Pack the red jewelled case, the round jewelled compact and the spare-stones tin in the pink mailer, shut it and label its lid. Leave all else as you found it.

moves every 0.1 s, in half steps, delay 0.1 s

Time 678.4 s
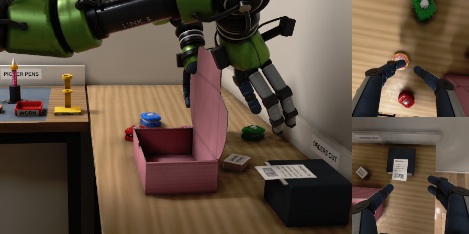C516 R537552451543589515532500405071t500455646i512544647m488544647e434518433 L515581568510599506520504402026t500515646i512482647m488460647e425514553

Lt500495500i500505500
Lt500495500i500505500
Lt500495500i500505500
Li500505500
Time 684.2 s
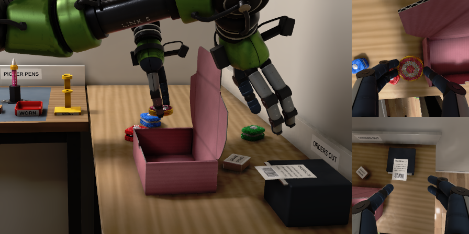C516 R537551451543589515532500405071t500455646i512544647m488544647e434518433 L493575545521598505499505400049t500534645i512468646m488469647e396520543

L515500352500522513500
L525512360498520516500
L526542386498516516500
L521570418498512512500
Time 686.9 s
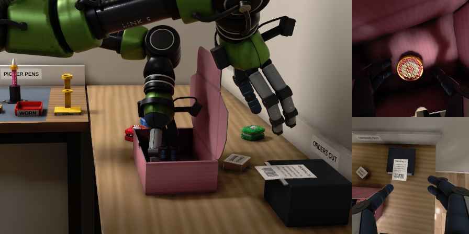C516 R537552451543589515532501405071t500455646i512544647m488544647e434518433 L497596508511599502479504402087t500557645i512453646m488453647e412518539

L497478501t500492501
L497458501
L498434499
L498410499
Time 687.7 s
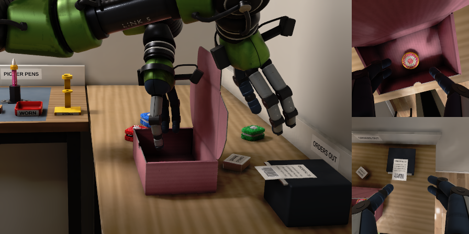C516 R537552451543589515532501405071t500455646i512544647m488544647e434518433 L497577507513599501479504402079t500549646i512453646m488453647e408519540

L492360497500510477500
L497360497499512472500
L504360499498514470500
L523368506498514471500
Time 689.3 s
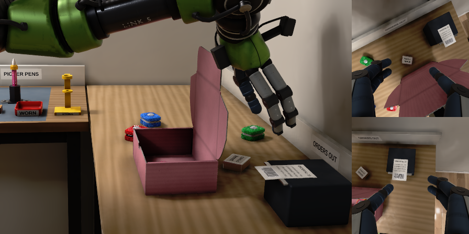C516 R537552451543589515532500405071t500455646i512544647m488544647e434518433 L535547520525596484460495408079t500549646i512453646m488453647e443507544

L494640500506508494500
L492636499
L492628499504506495500
L494600500503504497500
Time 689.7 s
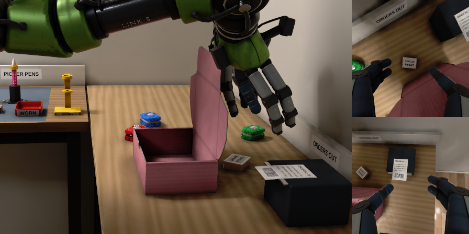C516 R537551451543589515532500405071t500455646i512544647m488544647e434518433 L535569521526596486456498410079t500549646i512453646m488453647e442507543

L496560501
hold
hold
hold
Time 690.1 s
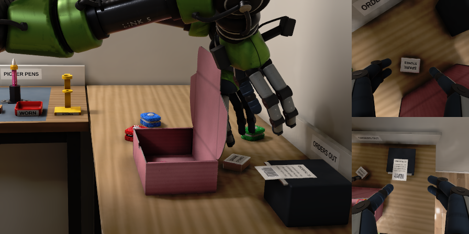C516 R537552451543589515532500405071t500455646i512544647m488544647e434518433 L535582521527595486455500411079t500549646i512453646m488453647e444506543

hold
L497524501t500496500i500505500m500504500
L499550502500498500500t500495500m500505500
L499566502t500495500i500505500
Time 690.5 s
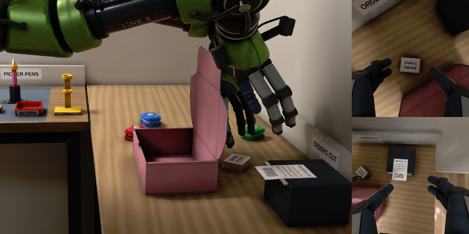C516 R537551451543589515532500405071t500455646i512544647m488544647e434518433 L535583521527595487455500411078t500548646i512453646m488453647e445506543

L499564502t500495500i500505500m500505500
L497550501t500495500i500505500m500505500
L496534501t500495500i500505500m500505500
Lt500495500i500505500m500505500
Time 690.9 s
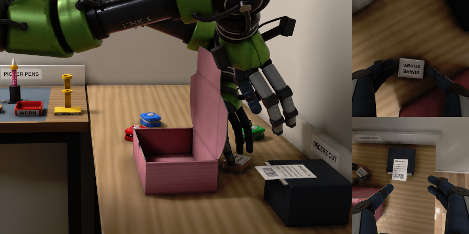C516 R537552451543589515532500405071t500455646i512544647m488544647e434518433 L535594521527595487456500410065t500542646i512460646m488459647e450502543

L496506501t500495500i500505500m500505500
L496502501t500495500i500505500m500505500
L496500501t500495500i500505500m500505500
L496490499t500500499i500500501
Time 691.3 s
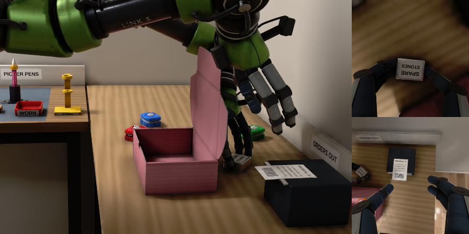C516 R537551451543589515532500405071t500455646i512544647m488544647e434518433 L535596521527595487456501410056t500537646i512465646m488462647e452501543

L496476499t500501500m500505500
L496450499t500499500i500501500m500500499
L496428501t500493499i500504499m500502499
L496418501t500488498i500507498m500505499
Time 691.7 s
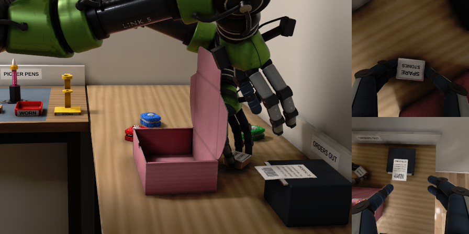C516 R537552451542589515532501405071t500455646i512544647m488544647e434518433 L535593521527595487456500410056t500537645i512464647m488465647e449503543

L496424501t500487497i500509498m500508499
L497448501t500489498
L497472501i500510498m500509499
hold
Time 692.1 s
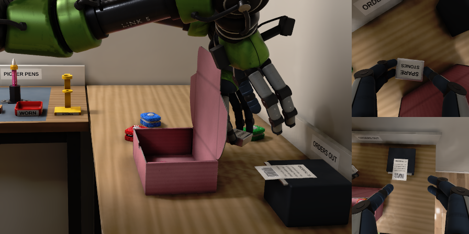C516 R537551451543589515532501405071t500455646i512544647m488544647e434518433 L535581521527595487456500410052t500534645i512465647m488464646e444506543

L497496501
hold
hold
hold
L499454491499498502500
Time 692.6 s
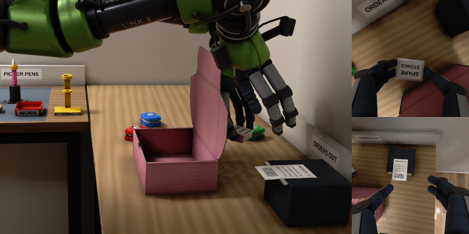C516 R537552451543589515532500405071t500455646i512544647m488544647e434518433 L535580521527595487456500410052t500534645i512465646m488465646e443506543

L502412484499498504500
L505378474496498505500
L505366470495498507500
L504364465495498507500
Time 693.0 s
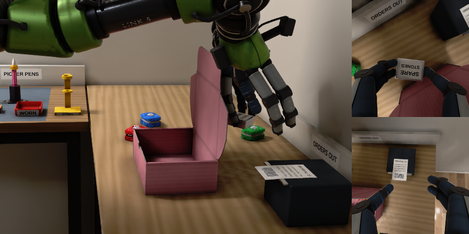C516 R537552451543589515532500405071t500455646i512544647m488544647e434518433 L536570519526596486456499410052t500534645i512465646m488465646e443507542

L503364463495498507500
L493366459496498505500
L480370455
L456382450496500499500
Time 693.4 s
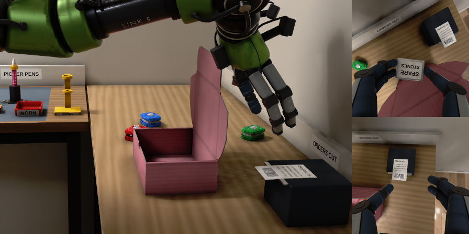C516 R537552451543589515532501405071t500455646i512544647m488544647e434518433 L536548513522596484458495409052t500534645i512465646m488465646e445505541

L431398445498500495500
L403428446498500489500
L386456446500500483500
L374492450503502480500
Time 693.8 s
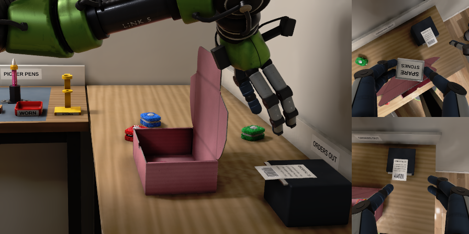C516 R537552451542589515532501405071t500455646i512544647m488544647e434518433 L528530504525595483458495409052t500534645i512465646m488465646e440508538

L374520454503506480500
L392558463503508486500
L416588474503510492500
L450614486504512499500
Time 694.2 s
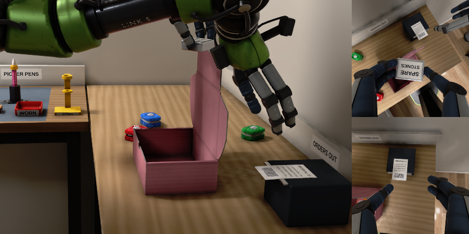C516 R537551451543589515532501405071t500455646i512544647m488544647e434518433 L508532496535592484456502410052t500534645i512465646m488465646e420516537

L478628496502512505500
L497634503503512510500
L508636507502512511500
L512636509503512510500
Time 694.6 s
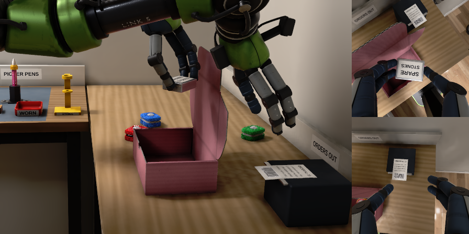C516 R537552451543589515532501405071t500455646i512544647m488544647e434518433 L503551494532593484450502413052t500534645i512465646m488465646e411518539

L510636508501510509500
L506628506502508507500
L504618506
L503604503
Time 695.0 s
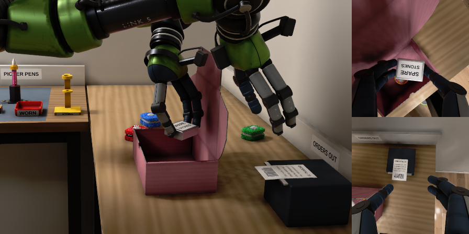C516 R537552451543589515532500405071t500455646i512544647m488544647e434518433 L505574495526595483445500417052t500534645i512465646m488465646e415518538

L499590502
L497572501500500500500
L497556501
L497540501
